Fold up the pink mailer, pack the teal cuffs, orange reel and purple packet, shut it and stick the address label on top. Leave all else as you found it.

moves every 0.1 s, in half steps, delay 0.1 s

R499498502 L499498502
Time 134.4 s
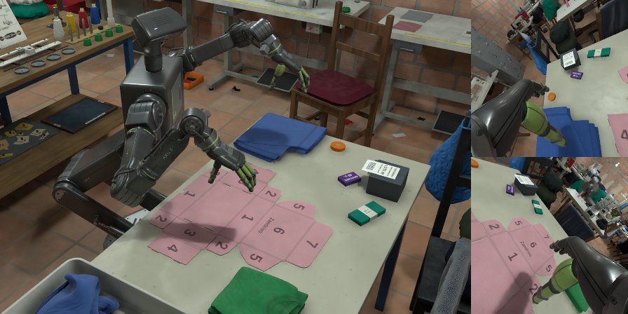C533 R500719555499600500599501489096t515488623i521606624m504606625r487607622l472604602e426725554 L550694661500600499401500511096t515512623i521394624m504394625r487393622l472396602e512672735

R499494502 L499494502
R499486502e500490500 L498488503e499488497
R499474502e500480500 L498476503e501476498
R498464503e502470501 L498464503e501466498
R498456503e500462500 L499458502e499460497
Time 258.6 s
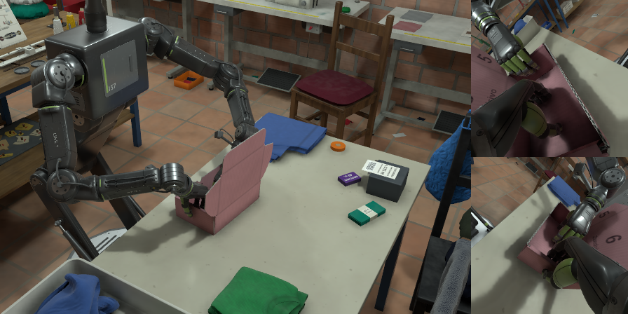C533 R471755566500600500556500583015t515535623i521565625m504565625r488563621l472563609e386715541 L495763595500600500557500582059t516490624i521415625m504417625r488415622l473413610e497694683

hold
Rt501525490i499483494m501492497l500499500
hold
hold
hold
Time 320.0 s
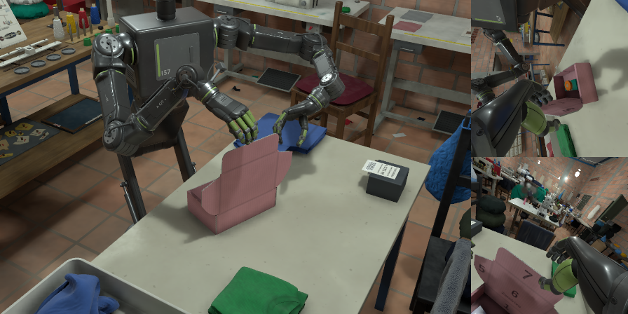C533 R510684564536593495572469438045t515517624i521577625m504577625r487577622l472579610e418699580 L547713601483571432597499476042t515482624i521425625m504425625r487424622l473422609e572670698

hold
hold
R497516501t500505500i500496500m500496500r500495500l500496500 L492514486500498500500t500495500i500505500m500505500r500505500l500504500
R497536501 L488530472
R496546500i500496500m500496500 L485536466500498500500t500495500i500505500m500505500r500505500l500504500
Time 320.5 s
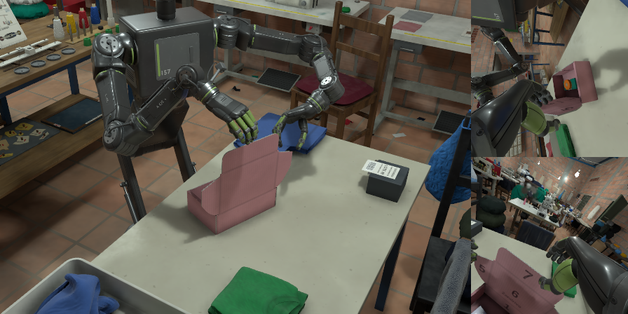C533 R510685564536593495572469438044t515517624i521576625m504576625r487577622l472579610e418700581 L547714600483571432597499476042t515482624i521425625m504425625r487424622l473422609e572671696

R495544501t501503500i500499500m500500501r500496499l500496500 L488532468t500496500i500505500m500505500r500505500l500504500
R496540502t501512498i500495499m500498500l500496500 L491518483t500496500i500504500m500504500r500505500l500504500
R496534502498500499500t500503500i500496500m500496500r500494500l500496500 L493504500t500496500i500505500m500505500r500505500l500504500
R496518502t500502501m500495500l500495500 L492498507500498500500t500496500i500505500m500505500r500499500l500505500
Rt500500501i500498501m500496500r500495500l500495500 L492496507t500496500i500505500m500505500l500505500
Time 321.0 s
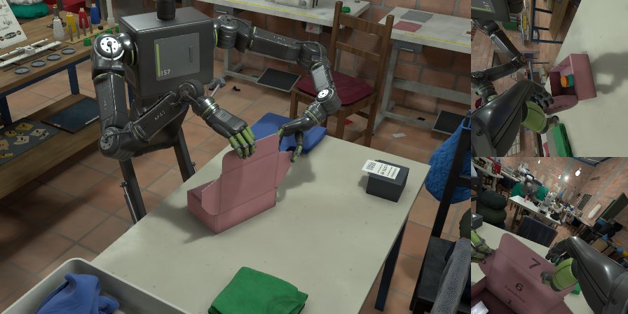C533 R509697564536593495572469438026t515528623i521569625m504571625r487569621l472571610e413706584 L544722593484571432597500477025t515474624i521434625m504434625r487434622l472430609e571675690

Ri500497500m500496500r500495500l500495500 L490496506t500495500i500505500m500505500l500505500
Rt500504500i500496500m500495500r500495500l500494500 L493498505501498498500t500495500i500505500m500505500l500506500
R497498501i500495500r500495500l500494500 L493498505t499495500i500505500m500505500l500506500
R497498501498500499500t500504500m500495500r500495500l500494500 L493498505t500501500i500505500m500505500l500501500
Rt500504500i500496500m500495500r500495500l500494500 L492498507i500505500m500505500
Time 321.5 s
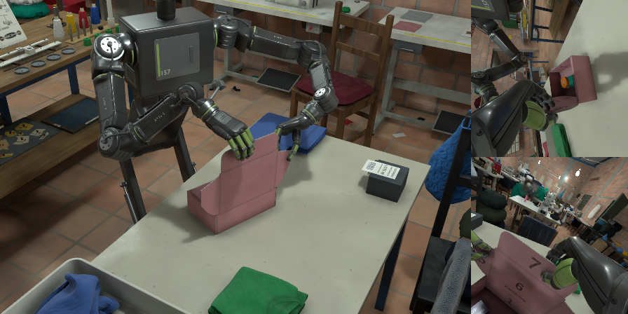C533 R509698564536593495572469438019t515530624i521564625m504564625r487560622l472562610e413707585 L543722594485572432598499478011t515468625i521442625m504442625r487431622l472438610e571675692

Rt500499500i500495500m500495500r500495500l500494500 L492498507i500505500m500500499
Ri500495500m500495500r500495500l501494500 Lt500497500i500502500m500500499l500501500
R496498502498500499500i500495500m500495500r500495500 Lt501486496i500505497m500503498r500502500
R494500506492500493500i500495500m500495500 Lt502476491i499509495m500506498r500503499l500502499
R490504510485500487500i500495500m500495500 L496496500t502476490i499510495m500508497r500503499l500502499
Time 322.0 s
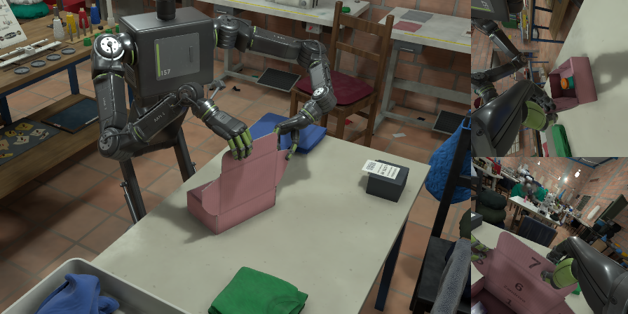C533 R509698564537593494572467438011t515530624i521557625m504556625r487553622l473554610e413707585 L542722595485572432598499478005t515467624i521449625m504444625r487432622l472438610e571675693

R485508514478500483500i500495500 Lt503478491i499510496m501510496r500503499
R484510516473500480500t500509498i500496498m500499499r500498500l500498500 L497496501498498499500t503478490i499511495m501511495
R485512519470500476500t501519495i499492496m500498498 Lt503477491m501512495
R486514517468500475500t503527490i499488494m500495497 Lt503477490i500512494r500501500
R488516516467500477500t503524489i499486493m500495497
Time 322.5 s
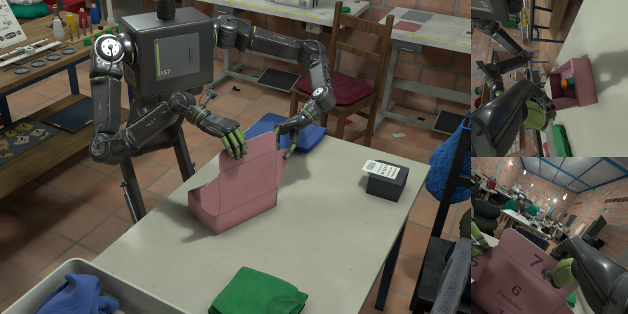C533 R507700566549584477565447446003t515533624i521552625m504551625r487550622l473552610e402717592 L542722595486571432598499478000t515462623i519450624m505444625r488436620l472440609e571675693

R489520515467500477500t502523490i499482492m500494497r500498500l500498500 L498496499
R489524515469498478500
R490528510469498478500i499481492
R492532507470500476500t502520491
R494536506470500476500
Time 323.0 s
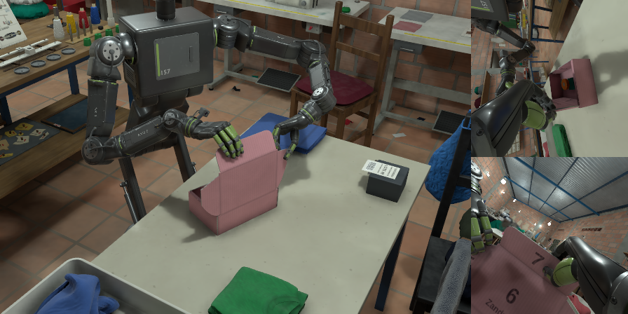C533 R505702570568558454548419468000t516540622i520554625m504550624r487547622l473549610e392728608 L542722595486571431598499479000t515463623i520450624m505445625r488436620l472440609e571675693

R497538505469500478500i499480490m501492496
R500542504469500478500t501518492r501496498
R502544501471500479500
R502546501474500481500
R503538499479500484500e553500560
